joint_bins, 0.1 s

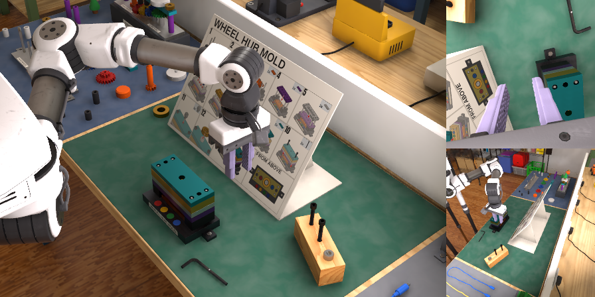R joints -58 102 80 119 74 93 28, 648 -26 1039, -1 0 -100, -100 1 1, 31. Torso joints 673. Base. Camera 55 -748 1861, 47 61 -64, 79 -61 0

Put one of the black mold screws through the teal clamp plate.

142 129 131 117 129 128 125 72 128 128 128 128
